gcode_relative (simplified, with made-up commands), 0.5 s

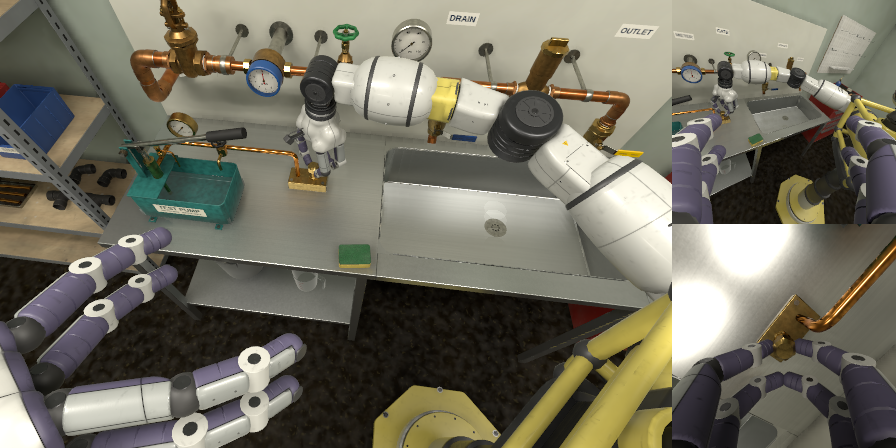R 966 -162 90, 10 -4 -99, 99 -11 10, 28, tips 29 -27 234, 29 27 233, -29 9 227, -29 -11 228. L 521 324 590, 7 -91 -41, -95 -18 24, 202, tips 29 117 235, 29 -117 234, -29 -117 234, -29 117 234. Camera 339 297 965, 40 -34 -85, -64 -77 1

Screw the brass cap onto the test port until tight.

T1 G91 G1 X-19.0 Y13.6 Z-1.7 A1.7 B-0.5 C-49.3 S13.3
T2 G91 G1 X-0.1 Y0.4 Z0.0
